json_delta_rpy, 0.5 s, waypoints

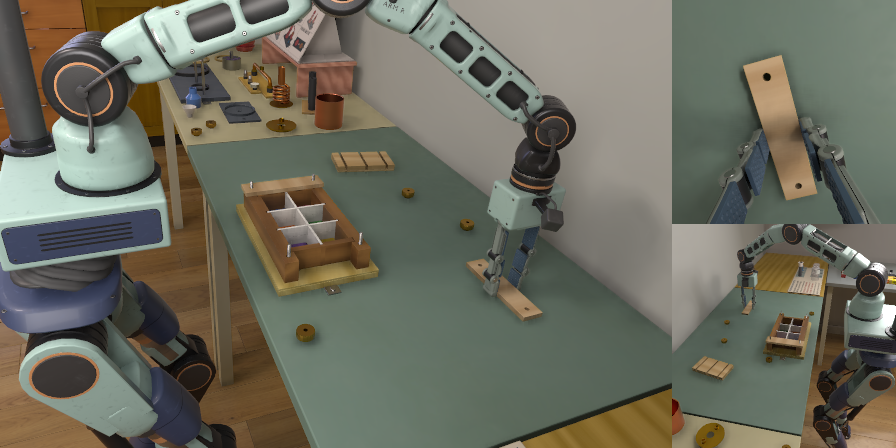R 621 -242 22, 0 0 -100, -100 -1 0, 37. Base. Camera 39 -813 564, 36 78 -51, 92 -38 6

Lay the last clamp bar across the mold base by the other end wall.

{"arm": {"position": {"x": -27.7, "y": 11.4, "z": 40.0}, "rotation": {"roll": 0.0, "pitch": 0.1, "yaw": 9.5}, "grip": 0.00}, "base": {"forward": -0.1, "left": -0.3, "turn_left": 0.0}}
